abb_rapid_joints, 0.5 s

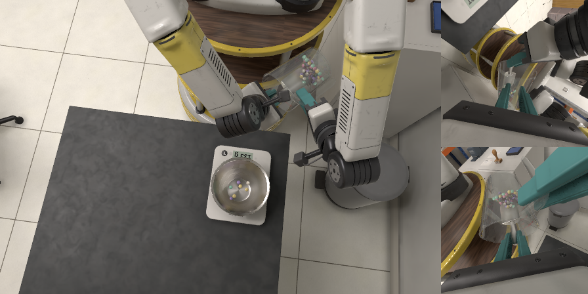R joints 1 49 27 108 6 54 71, 407 110 879, -56 35 -75, 70 69 -20, 15. L joints -5 45 -21 95 12 95 108, 433 175 952, -77 -27 -58, -43 -44 79, 22. Camera 807 10 1745, -27 -3 -96, -13 99 1
T_ROB_R: MoveAbsJ [0.9,49.2,27.3,107.6,6.2,54.3,70.6], vmax, fine, tool0;
T_ROB_R: g_MoveTo 14.9;
T_ROB_L: MoveAbsJ [-5.4,45.1,-21.0,95.2,11.6,94.8,108.0], vmax, fine, tool0;
T_ROB_L: g_MoveTo 21.9;

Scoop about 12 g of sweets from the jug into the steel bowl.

T_ROB_R: MoveAbsJ [2.7,50.5,27.7,106.1,6.6,56.3,68.7], vmax, fine, tool0;
T_ROB_R: g_MoveTo 0.8;
T_ROB_L: MoveAbsJ [-5.3,45.3,-21.0,95.0,11.7,95.2,108.1], vmax, fine, tool0;
T_ROB_L: g_MoveTo 0.4;
